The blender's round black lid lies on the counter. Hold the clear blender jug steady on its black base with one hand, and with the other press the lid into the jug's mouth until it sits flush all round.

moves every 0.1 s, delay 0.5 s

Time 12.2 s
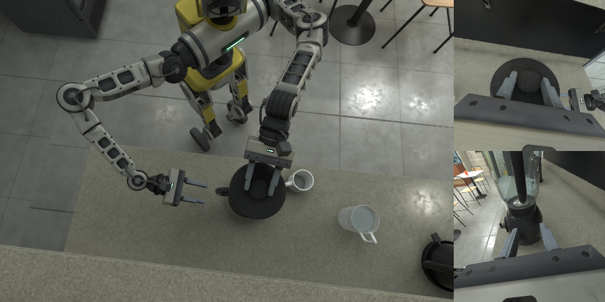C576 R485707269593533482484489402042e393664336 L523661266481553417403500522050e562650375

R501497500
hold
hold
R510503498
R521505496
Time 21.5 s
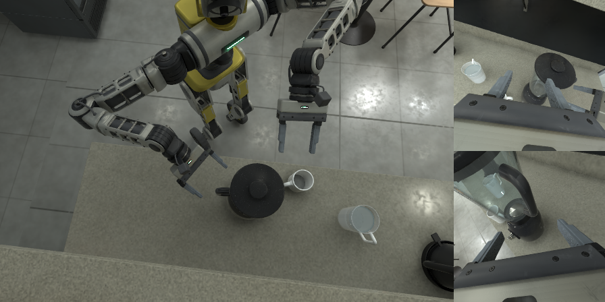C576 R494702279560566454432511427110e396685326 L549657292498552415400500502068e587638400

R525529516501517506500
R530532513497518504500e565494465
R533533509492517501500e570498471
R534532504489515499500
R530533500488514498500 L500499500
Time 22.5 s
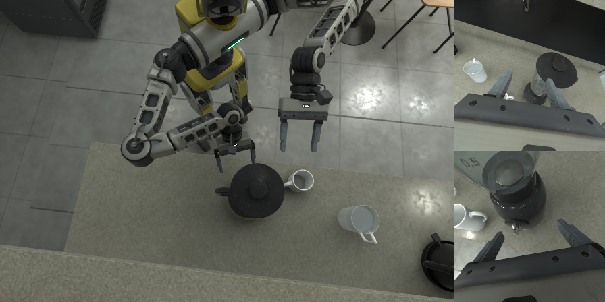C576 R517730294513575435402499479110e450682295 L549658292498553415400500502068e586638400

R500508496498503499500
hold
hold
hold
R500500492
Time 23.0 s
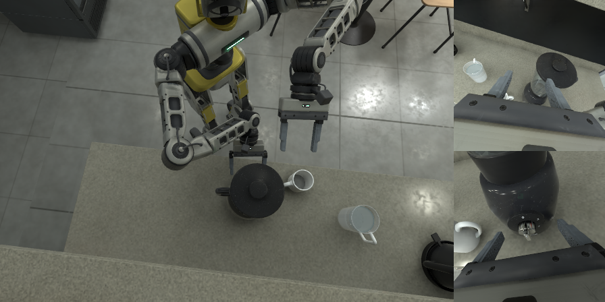C576 R524746290501562422400500499110e469683296 L549658292498553415400500502068e587638400

R499500485
R499500485
R499500489
R496500487499503501500
R494501482499505501500
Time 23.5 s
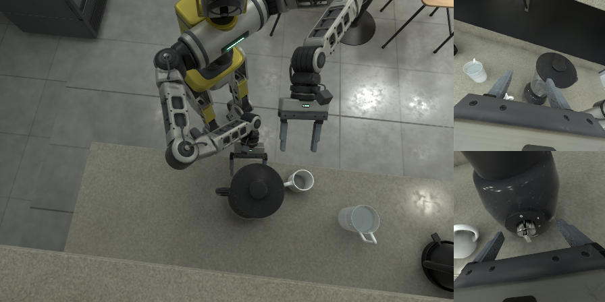C576 R524747289500562421400500501110e470683296 L549658292498553415400500502068e587638400

R493501475499508500500
R491501472499511500500
R489501470499515501500
R487501467499517501500
R483502463499520501500
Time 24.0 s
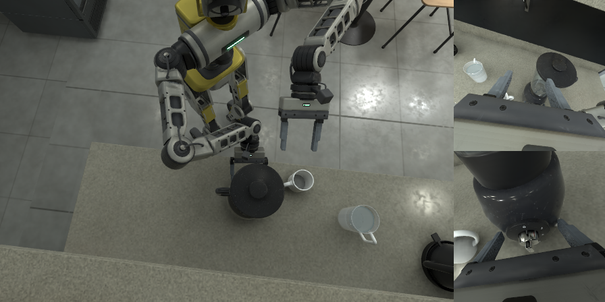C576 R525746284500562422400500499110e467682295 L549657292498553415400500502068e587638400

R480502462499522501500e502503500
R474501462499521501500e499502500
R469501465499519501500e493502499
R463501469499515501500e484501498
R459502473500510501500e476499498
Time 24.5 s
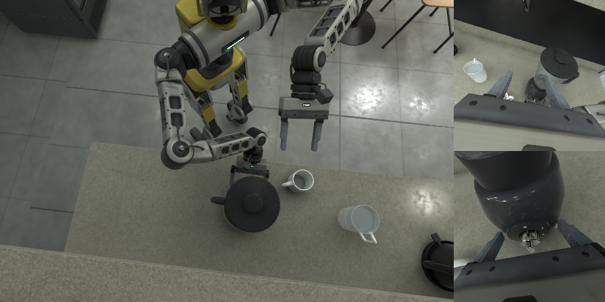C576 R523746272487562423402500517110e467683295 L549657292498553415400500502068e587638400

R457502476e472498499
R456502477e470498500
R459502478
R461502479
R467502483
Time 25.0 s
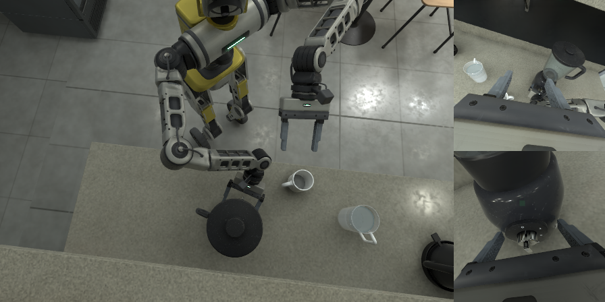C576 R512746256468562428409501541110e461683295 L550657292498553415400500502068e587637400

R474501488
R488500501
R501497513
R511492525
R517488533
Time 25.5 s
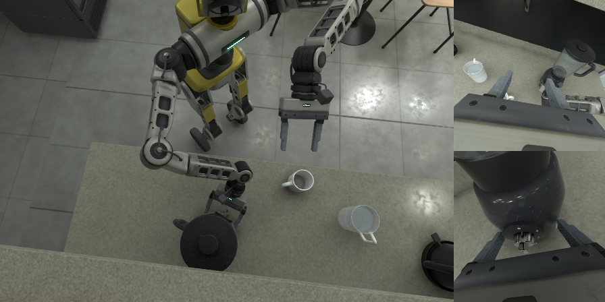C576 R496746246467562429409500542110e448682295 L549657292498553415400500502068e587638400

R515487531e513493499
R512489526
R508492518
R506494512
R503497506
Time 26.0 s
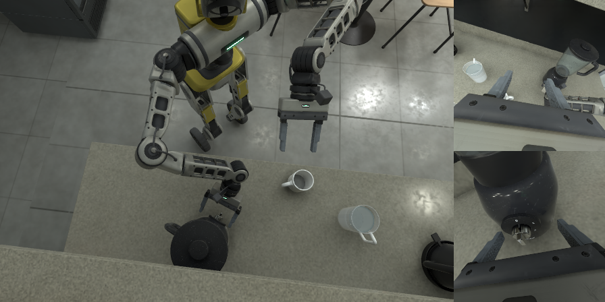C576 R495744252465562430411500545110e449682295 L549658291498553415400500502068e587638400

hold
hold
hold
hold
hold
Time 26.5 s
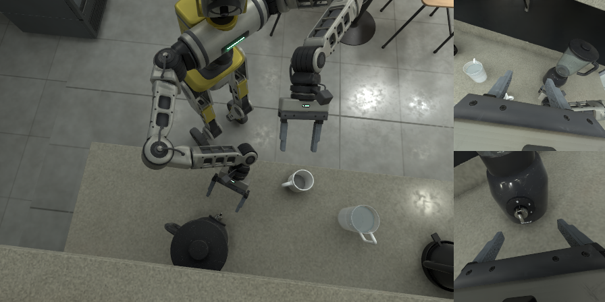C576 R500739263464561430411500545110e453680295 L549658292498553415400500502068e587638400

hold
hold
hold
hold
hold
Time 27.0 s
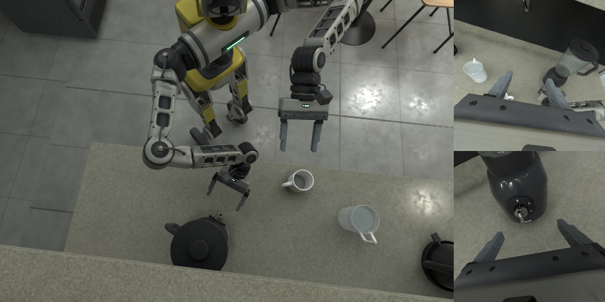C576 R500739263464562430411500546110e453680295 L549658292498553415400500502068e587638400

hold
hold
hold
hold
hold
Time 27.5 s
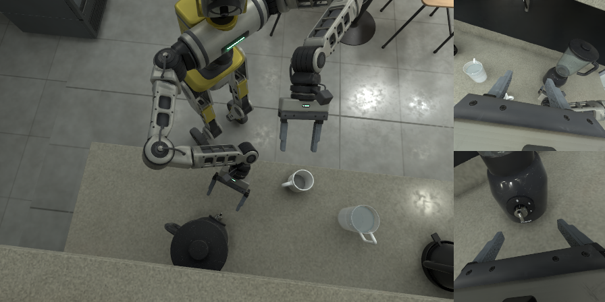C576 R500739263464562430411500546110e453680295 L549658292498553415400500502068e587638400

done
